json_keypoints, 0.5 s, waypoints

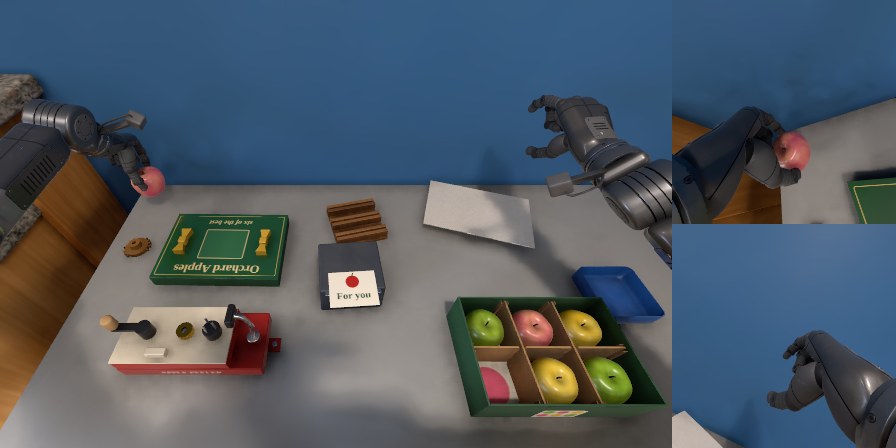R 601 -359 262, 78 8 -62, 61 6 79, 39, tips 15 10 125, 15 84 125, 6 44 74, -10 40 66, -21 39 59. L 661 444 106, 1 -8 -100, -97 -26 1, 39, tips 15 -9 124, 15 -82 126, 6 -43 63, -10 -41 57, -22 -41 52. Base. Head 0 46. Camera 97 2 572, 66 0 -75, 0 -100 0
{"right": {"points": [507.0, -368.8, 335.6, 583.0, -361.0, 238.5, 619.1, -357.2, 284.9], "thumb": [15.2, 9.6, 124.6], "index": [14.9, 83.7, 125.4], "middle": [6.3, 43.5, 74.4], "ring": [-9.8, 40.1, 65.8], "little": [-21.3, 39.0, 59.2]}, "left": {"points": [659.4, 453.0, 225.2, 632.7, 436.0, 105.7, 689.6, 451.3, 105.4], "thumb": [15.0, -8.9, 124.4], "index": [14.9, -82.3, 125.5], "middle": [6.2, -43.4, 63.4], "ring": [-9.7, -41.3, 56.7], "little": [-21.8, -41.2, 51.6]}, "base": [0.0, 0.0, 0.000], "head": [-0.001, 0.798]}

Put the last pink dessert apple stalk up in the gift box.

{"right": {"points": [506.1, -371.7, 335.2, 582.2, -363.8, 238.2, 618.1, -360.1, 284.4], "thumb": [15.2, 9.3, 124.6], "index": [14.9, 83.6, 125.4], "middle": [6.3, 43.7, 74.2], "ring": [-9.9, 40.0, 65.9], "little": [-21.7, 39.5, 57.9]}, "left": {"points": [657.8, 450.7, 227.3, 638.8, 435.9, 107.6, 682.1, 447.2, 107.7], "thumb": [15.9, -24.2, 123.3], "index": [16.1, -67.6, 124.3], "middle": [6.2, -45.4, 62.8], "ring": [-10.2, -41.9, 56.2], "little": [-21.4, -41.1, 51.5]}, "base": [-23.3, -89.6, -0.003], "head": [-0.002, 0.799]}
